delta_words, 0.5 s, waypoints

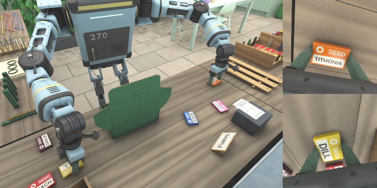R -268 617 292, -20 96 -17, 65 0 -76, 51. L 456 622 824, 0 100 0, -83 0 -56, 77. Base. Camera 634, 0 66 75, 100 0 0

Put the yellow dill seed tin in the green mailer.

R right 7 up 65 away 6 close 9 L up 66 close 10
